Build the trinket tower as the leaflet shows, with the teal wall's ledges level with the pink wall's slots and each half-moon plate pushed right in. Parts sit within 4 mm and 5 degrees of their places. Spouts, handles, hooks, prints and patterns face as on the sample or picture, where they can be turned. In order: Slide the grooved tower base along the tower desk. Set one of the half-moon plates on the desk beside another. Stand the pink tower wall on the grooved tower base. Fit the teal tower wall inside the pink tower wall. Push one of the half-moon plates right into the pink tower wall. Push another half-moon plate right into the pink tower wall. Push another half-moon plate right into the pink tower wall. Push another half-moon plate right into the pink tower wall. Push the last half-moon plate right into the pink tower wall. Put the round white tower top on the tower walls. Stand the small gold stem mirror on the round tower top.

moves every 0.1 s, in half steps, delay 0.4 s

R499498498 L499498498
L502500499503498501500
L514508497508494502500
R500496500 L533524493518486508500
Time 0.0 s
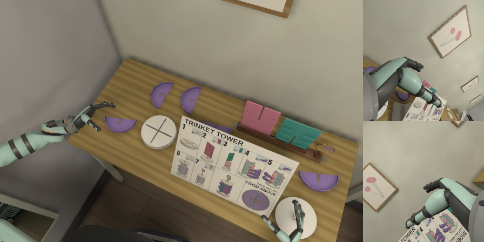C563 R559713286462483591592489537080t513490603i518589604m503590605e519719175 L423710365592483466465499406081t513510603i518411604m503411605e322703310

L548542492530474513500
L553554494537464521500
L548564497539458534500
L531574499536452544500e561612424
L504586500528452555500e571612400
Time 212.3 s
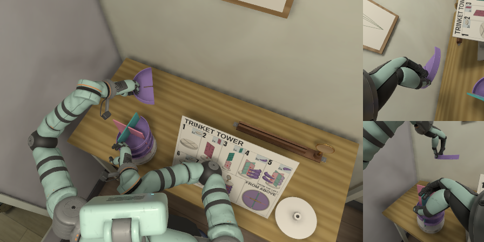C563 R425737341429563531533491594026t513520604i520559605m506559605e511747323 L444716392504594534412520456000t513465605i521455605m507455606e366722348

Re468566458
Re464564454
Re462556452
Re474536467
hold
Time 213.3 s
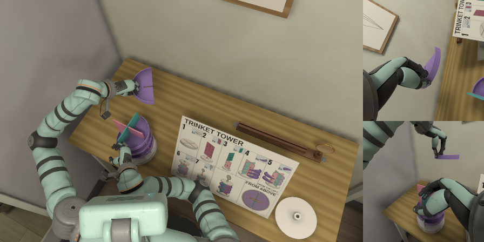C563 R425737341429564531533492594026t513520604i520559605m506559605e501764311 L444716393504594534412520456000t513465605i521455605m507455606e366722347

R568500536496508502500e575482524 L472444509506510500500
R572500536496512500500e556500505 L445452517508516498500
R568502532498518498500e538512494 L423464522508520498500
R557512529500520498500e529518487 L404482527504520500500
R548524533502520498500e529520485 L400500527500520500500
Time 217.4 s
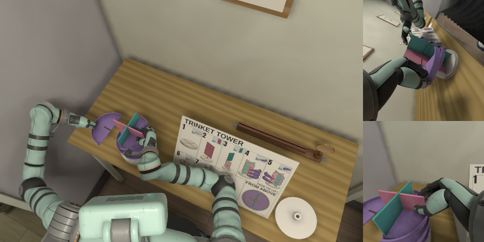C563 R445752366439564547555491583020t513522604i520554606m505556605e524762314 L391764383525593525404521520000t513465605i521455605m507455606e346756314

Rt500504500i500496500m500496500
Ri500501500m500496500
Rt499504500m500496500
R500500496t499504500m500495500
Rt500504500m500495500
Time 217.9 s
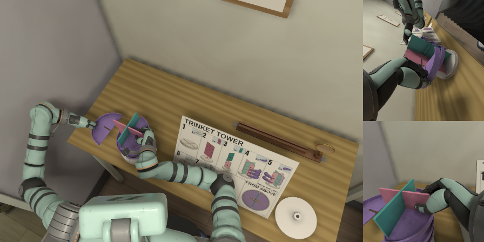C563 R443755368439564547555491583009t513526604i520546605m505550605e523761315 L391764383525593525404521520000t513465605i521455605m507455606e346756314

R502502496m500501500
R500504496t501510496i499494498m500495496
R500504498t502520491i498489496m499489493
Rt503527485i497485493m499484490
Rt502525486m499485491
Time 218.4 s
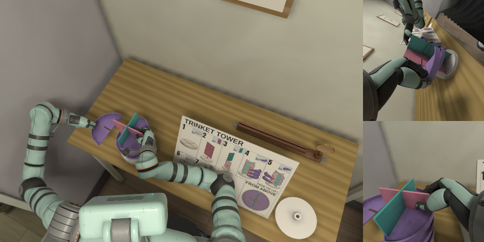C563 R443755368439564547555491583003t513531604i520547605m505546606e523761315 L391764383525593525404521520000t513465605i521455605m507455606e346756314

hold
Rt502526486m500486492
hold
L502496496
L510496495502496498500
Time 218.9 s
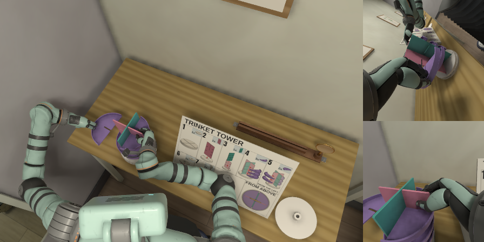C563 R443756368439563547555491583000t514534604i523545605m504545604e523762315 L391764382525593525404521520000t513465605i521455605m507455606e346756314

L518496491502492494500
L520496491502492494500
L520494493502494496500
L520496495
Ri493487494m500487493 L518496495500500498500
L516496495
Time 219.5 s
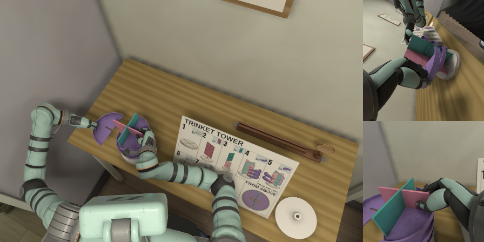C563 R443756368439563547555491583000t514533604i524544604m504544604e523762315 L393764382526593527404522517000t513465605i521455605m507455606e347758313

L516496497
Ri492486493 L512496497
hold
hold
hold
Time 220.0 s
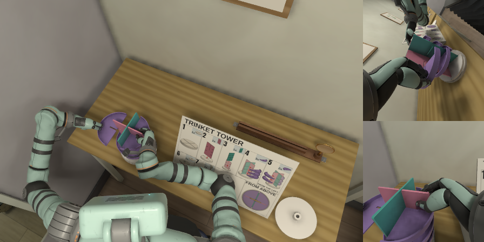C563 R443756368439564547555491583000t514533604i524544605m504544605e523762315 L397763381528592528404524515000t513465605i521455605m507455606e348760312

L504496500500504500500
L506496502502506500500
L512496501502504500500
L518496497500502500500
L520496495
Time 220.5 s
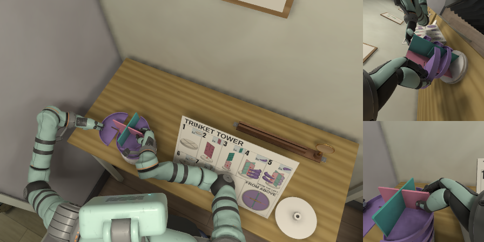C563 R443756368439563547555491583000t514533603i523544605m504545605e523762315 L399764381528592528404524515000t513465605i521455605m507455606e348761313

Ri493485492 L518496495
L514496497
hold
hold
hold
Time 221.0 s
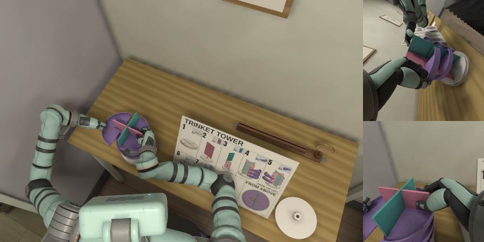C563 R443756368439563547555491583000t514533603i523544605m504545605e523762315 L402763381528592528405524518000t513465605i521455605m507455606e350761314

L504496496500498498500
L508496494
L510496495500498500500
L512496495
L514496493
L514496493500498500500e508512500
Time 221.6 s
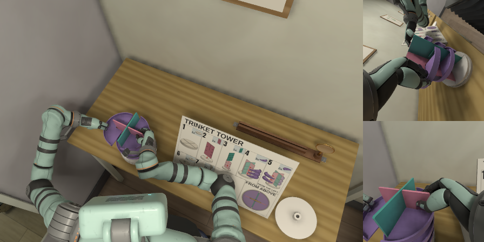C563 R443756368439563547555491583000t514533603i520545605m504545605e523762315 L403763381529592528405525517000t513465605i521455605m507455606e350761315

L510496495
L506496494
Rt501526486
hold
hold
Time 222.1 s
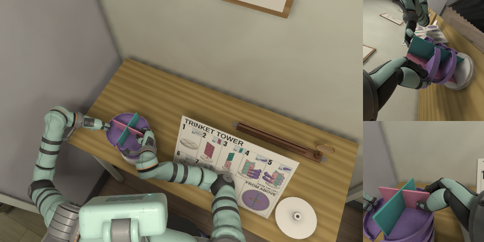C563 R443756368439563547555491583000t514533603i520545605m504545605e523762315 L406764380528592528404524516000t513465605i521455605m507455606e351763315

L508498494500500498500
L512498493500500496500
L514496491498500494500
L512496491
L508498492
L506498496500500498500
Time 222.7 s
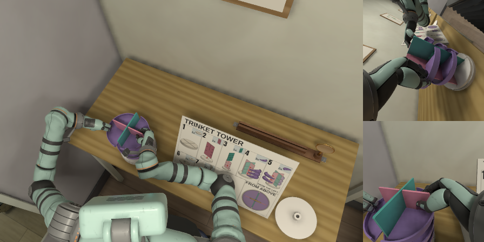C563 R443756368439563547555491583000t513534603i520545605m504545605e523762315 L407764379529592528404525516000t513465605i521455605m507455606e351763314

hold
hold
L506496496498500498500
L510496495
L512496493498500498500
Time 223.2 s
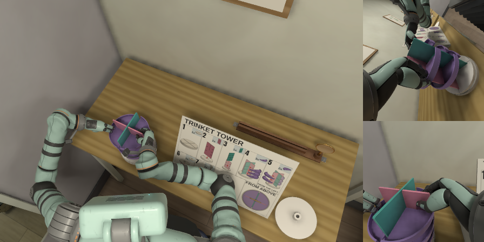C563 R443756368439563547555491583000t513534603i520545605m504545605e523762315 L410764378531591527405528515000t513465605i521455605m507455606e352765314

L514496491
L514496491500502500500
L512496493
L508496494
L508496494500500500500
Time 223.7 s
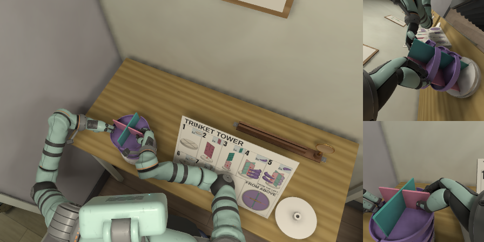C563 R443756368439563547555491583000t513534603i520545605m504545605e523762315 L411764377533591526406530515000t513465605i521455605m507455606e353765314

hold
hold
E498499
E483494
E461486
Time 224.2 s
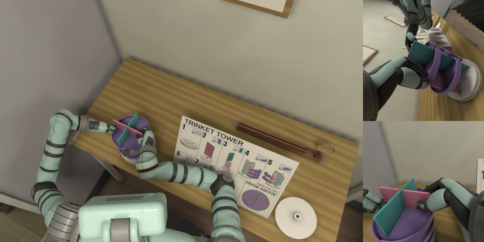C563 R443756368439563547555491583000t513534603i520545605m504545605e523762315 L413764376532591526406529515000t513466605i521456605m507455606e353765314

E443481
Rt501525487 E445482
hold
hold
hold
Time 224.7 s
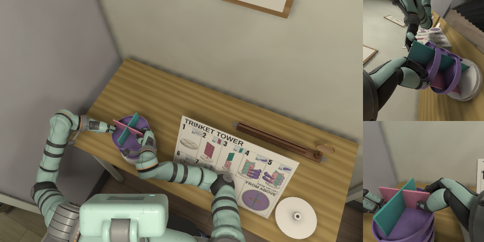C563 R443756368439563547555491583000t513534603i520545605m504545605e523762315 L413763376532591526406529515000t513466605i521456605m507456606e353765314

hold
hold
hold
hold
Rt500516494i497490496m500491496 L505498497500500500500t503480492i498507497m498510495
R502498498t500503499i499498499m500498499 Lt501496499i500501499m500502499
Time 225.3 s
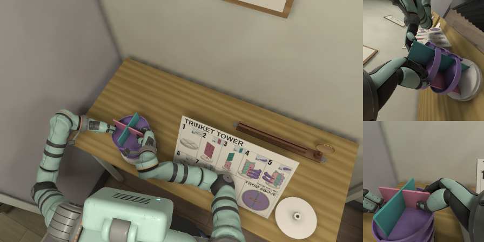C563 R443756368439563547555491583000t513534603i520545605m504545605e523762315 L413763376532591526406529515000t513466605i521456605m507456606e353765314

Rt500499500i500501500m500501500 L504496497t500501500i500499500m500499500
R502498498t500499500i501501500m500501500 L502496498t500501500i500498500m500498500
R504496497t500499500i501502500m500502500 Lt500501499i500498500m500498499
R504492497t500498500i500502500m500502500 L499494496t500501499i500497500m500497499
R501478496t500492500i500508500m500509500 L493480493t500506499i500493500m500493500
R498460492t500485500i500513500m500514500e485488507 L487464488t500512499i500487500m499488500
R498450490t500482500i500516500m500516500e482486510 L485452485t500510500i499489501
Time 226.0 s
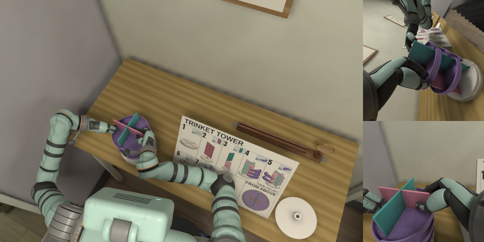C563 R443756368439564547555491583003t513531604i520547605m505547605e523762315 L413763376532591526406529515003t513469606i521454605m507454606e353765314

R498448490t500484500i500517500m500516500e479486508 L480446482t500506500i499494501
R498450490m501511500e477486509 L470442475504494499500m499498500
R498450490e475486509 L461442469508488498500
R498448490e475484509 L457460468512484498500
R498446490e483472516 L456486472516480499500
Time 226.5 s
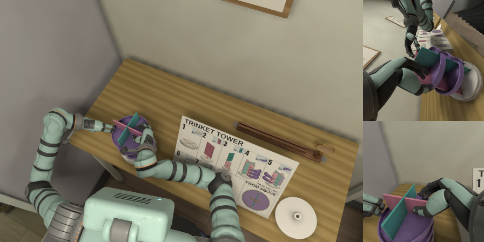C563 R443748367439564547555491583033t513516604i521561605m505562605e521760316 L410756374532591526406529515024t513479604i520442605m506442605e349761314

R500442492e488460521 L459512480516478499500
R505432497502502498500e491448526 L461534488514480499500
R517416505505502493500e494434532 L460556492513480502500e534564444
R529404514509504486500e495432527 L458570494513482502500e543570442
R541404522512506481500e503434524 L464560495511486502500e541554453
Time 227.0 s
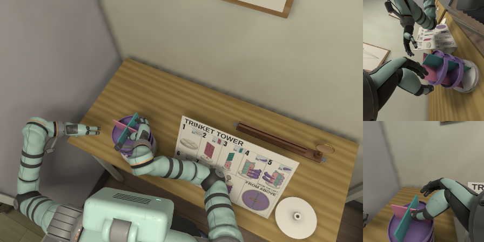C563 R442735365439564547555491583049t513508604i521570605m506570605e514755319 L399746368529588538405529506026t513480604i520442606m505441605e343759304

R551406528514506479500 L474544495507490503500
R560414533514504479500 L489522496
R566420533516504478500e557424517
R572424532518504476500e576416511
R577428529518504476500e574430501
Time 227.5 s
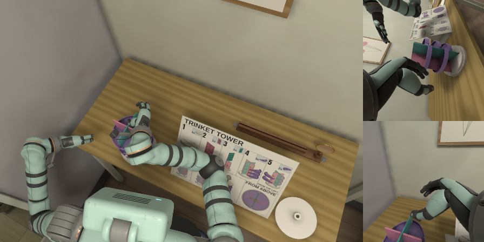C563 R449711369448567554556479580049t513508604i521570605m506570605e513739326 L387762367521582554405530493026t513480605i520442606m505441605e352775288

R582434524516502476500
R588438521515500474500
R593444516515498474500
R596452509514496477500
R602458498512494479500
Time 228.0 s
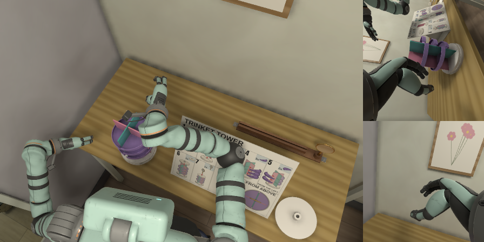C563 R469690379466568565551455574049t513508604i521570605m506570605e528719329 L386764367520582554405529492026t513480605i520442606m505441605e353777286

R604464489512492479500e590496459
R603472477511490482500e592502451
R604480469507488484500
R604490460503486485500
R601496453503486485500
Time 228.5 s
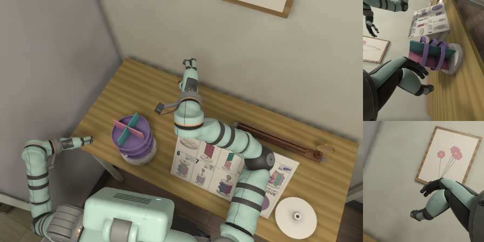C563 R495677383478565572536437568049t513508604i521570605m506570605e549713324 L386764367520582554405529492026t513480605i520442606m505441605e353777286

R597504447501486485500
R595512444497486486500
R590520441495486487500e557536417
R585528438495486487500e546542417
R581534435495486485500e538546417
